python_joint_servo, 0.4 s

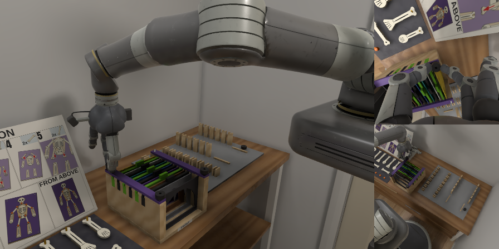R joints -79 78 -72 85 51 84 -11, 557 394 156, 4 -1 -100, 96 -26 4, 20, tips 0 -24 176, 30 113 166, 0 19 177, -30 116 165. Torso joints 884. Base. Camera -159 740 559, 70 -62 -35, -65 -76 4
arm.servo_j([-1.387, 1.365, -1.251, 1.484, 0.894, 1.472, -0.187])
arm.gripper.move(0.020)
arm.move_thumb(0.000, -0.024, 0.176)
arm.move_index(0.030, 0.113, 0.166)
arm.move_middle(0.000, 0.019, 0.177)
arm.move_ring(-0.030, 0.116, 0.165)
torso.move(0.884)
base.move(0.000, 0.000, 0.000)

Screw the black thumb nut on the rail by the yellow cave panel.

arm.servo_j([-1.405, 1.483, -1.384, 1.459, 0.943, 1.642, 0.532])
arm.gripper.move(0.005)
arm.move_thumb(0.000, -0.013, 0.172)
arm.move_index(0.030, 0.110, 0.169)
arm.move_middle(0.000, 0.005, 0.172)
arm.move_ring(-0.030, 0.105, 0.172)
